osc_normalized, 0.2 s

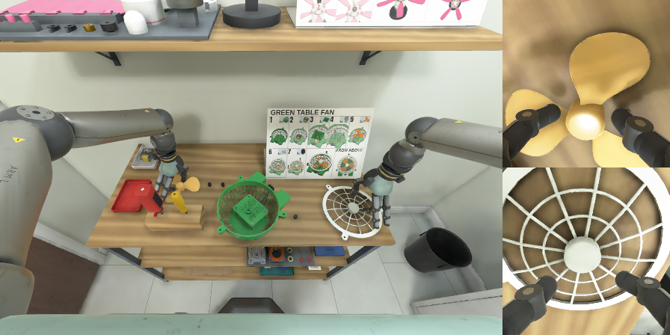R 492 -398 77, -8 15 -99, -96 -28 3, 50, tips 0 -35 145, 23 102 130, 0 33 147, -23 103 129. L 604 310 28, -8 6 -100, 86 -50 -10, 44, tips 0 31 145, 23 -100 132, 0 -30 146, -23 -103 129. Base. Head 0 50. Camera 133 -1 700, 64 0 -77, 0 -100 0

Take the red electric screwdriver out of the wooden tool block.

[0.000, 0.000, 0.000, 0.000, 0.000, 0.000, 0.21, 0.000, 0.000, 0.000, 0.000, 0.000, 0.000, 0.000, 0.000, 0.000, 0.000, 0.000, 0.000, 0.002, -0.002, 0.032, 0.000, 0.000, 0.000, 0.30, 0.000, 0.000, 0.000, 0.000, 0.000, 0.000, 0.000, 0.000, 0.000, 0.000, 0.000, 0.000, 0.000, 0.000, 0.000, 0.000, 0.000]
